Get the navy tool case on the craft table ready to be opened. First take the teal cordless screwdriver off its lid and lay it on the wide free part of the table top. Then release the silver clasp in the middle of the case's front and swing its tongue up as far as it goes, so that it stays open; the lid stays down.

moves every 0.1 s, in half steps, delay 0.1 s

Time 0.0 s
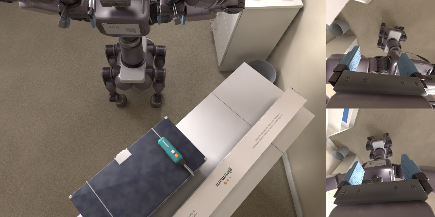C567 R417694420499600500400499502094e342676451 L510707438500600500400500502094e580704465

hold
L498504490498498499500
L497508475498496499500
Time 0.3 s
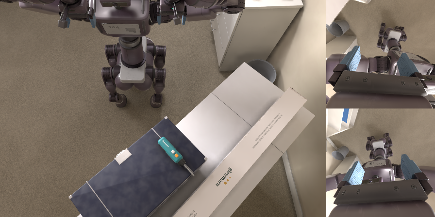C567 R417694420499600500400499502094e342676451 L509708436501600500400501501094e580704465

L494516454496492499500
L491524431493488499500
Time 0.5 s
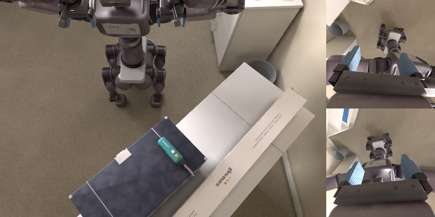C567 R417694420499600500400499502094e342676451 L509709432501600499400501499094e579704463

L489530414491486498500
L486534402490484497500e479494462
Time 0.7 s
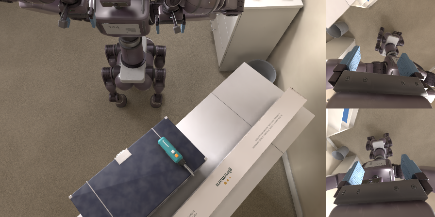C567 R417694420499600500400499502094e342676451 L508712423502600496400501493094e578704459

L484536395488482496500
L484536395488482496500
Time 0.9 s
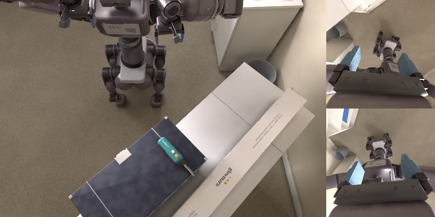C567 R417694420499600500400499502094e342676451 L506716412504600492401503486094e575703454

L486538393488482496500
L487538392487482497500
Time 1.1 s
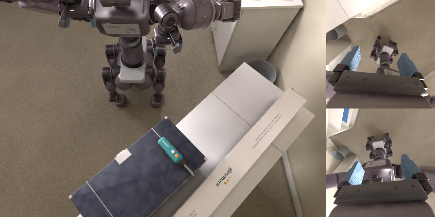C567 R417694420499600500400499502094e342676451 L504722398507599488403504478094e572704448

L487536392487480497500e465500451
L486536393488480496500
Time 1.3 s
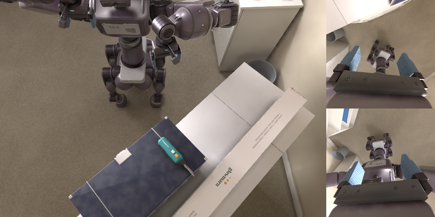C567 R417694420499600500400499502094e342677451 L503725389508599485404504472094e568704443

L483536394488482496500
L484538392487482497500
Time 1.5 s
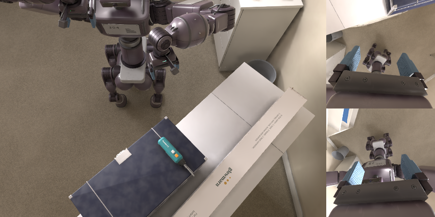C567 R417694420499600500400499502094e342677451 L501730374512597481407504464094e563705437

L487536392487482497500
L487536392487482497500e449508449
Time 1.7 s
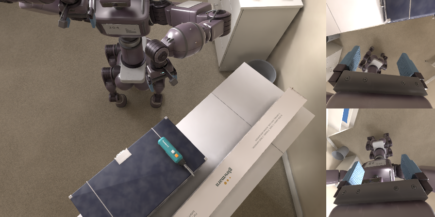C567 R417694420499600500400499502094e342677451 L500734363515596478410504457094e559707431

L486536393488482496500
L486534393487482494500
